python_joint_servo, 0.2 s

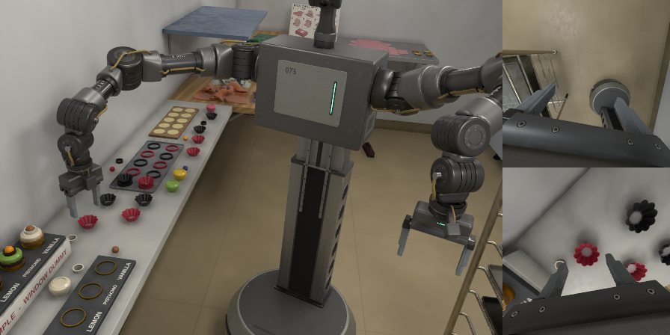R joints 92 42 -114 62 -70 12 26, 598 -467 918, 0 1 -100, -100 8 0, 70. L joints -46 131 29 109 -58 18 140, 473 441 1046, 0 0 -100, 0 -100 0, 110. Torso joints 786. Base. Camera 1325 421 1644, -79 -39 -47, -47 88 6
right.servo_j([1.611, 0.731, -1.988, 1.080, -1.230, 0.212, 0.461])
right.gripper.move(0.070)
left.servo_j([-0.799, 2.295, 0.504, 1.900, -1.010, 0.322, 2.450])
left.gripper.move(0.110)
torso.move(0.786)
base.move(0.000, 0.000, 0.000)

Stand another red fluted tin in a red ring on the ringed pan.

right.servo_j([1.586, 0.727, -1.988, 1.066, -1.209, 0.207, 0.457])
left.servo_j([-0.798, 2.296, 0.505, 1.901, -1.011, 0.322, 2.451])
